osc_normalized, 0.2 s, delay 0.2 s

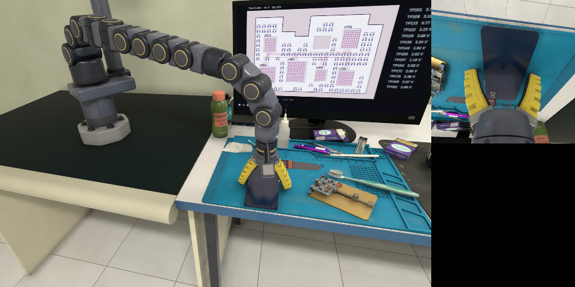R 571 156 19, 0 1 -100, -83 -56 -1, 71. Camera 852 -226 395, -66 56 -50, 67 74 -5

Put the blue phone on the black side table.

[-0.004, 0.002, 0.001, 0.000, 0.000, 0.000, -0.16]
